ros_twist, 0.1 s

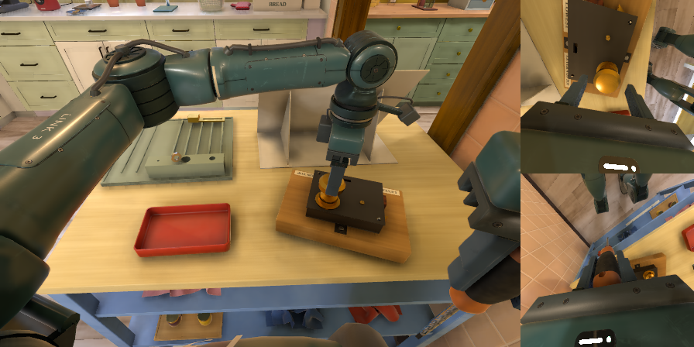R 258 -120 266, -1 -1 -100, 4 100 -1, 33. L 485 12 149, 1 0 -100, -100 -3 -1, 69. Base. Head 19 42. Camera 108 28 469, 70 25 -67, 33 -94 0

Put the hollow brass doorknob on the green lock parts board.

right_twist: {linear: {x: 0.000, y: 0.000, z: 0.000}, angular: {x: 0.00, y: 0.00, z: 0.00}}
right_gripper: {position: 0.000}
left_twist: {linear: {x: 0.000, y: -0.001, z: -0.066}, angular: {x: 0.00, y: 0.00, z: 0.04}}
left_gripper: {position: 0.069}
cmd_vel: {linear: {x: 0.000, y: 0.000}, angular: {z: 0.00}}
head: {pan: 0.00, tilt: 0.00}
